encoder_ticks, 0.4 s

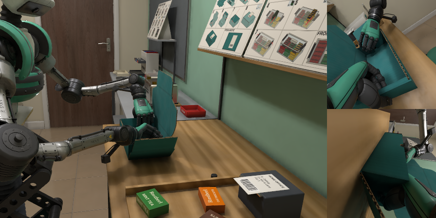R joints 28 54 -49 113 36 -15 -51, 529 -109 33, 84 5 -54, 1 100 10, 0, tips 12 41 122, 20 53 125, 4 53 125, -12 53 121, -29 49 109. L joints 40 26 -32 93 65 -84 -48, 494 81 31, -2 2 -100, -14 99 2, 21, tips 16 -8 125, 21 -43 117, 4 -44 116, -10 -42 114, -23 -47 103. Torso joints 216. Base. Camera 312 -1041 459, 24 93 -28, 97 -24 3
2364,2660,1493,3330,2460,1875,1466,0,12,41,122,20,53,125,4,53,125,-12,53,121,-29,49,109,2506,2340,1687,3111,2793,1094,1505,21,16,-8,125,21,-43,117,4,-44,116,-10,-42,114,-23,-47,103,216,0,0,2048

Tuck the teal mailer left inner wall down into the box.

2352,2650,1496,3319,2444,1891,1460,0,17,65,111,20,33,115,4,46,121,-12,53,121,-28,49,109,2500,2347,1693,3111,2805,1093,1499,2,17,-23,125,21,-43,117,4,-45,117,-10,-42,112,-23,-47,103,216,0,0,2048
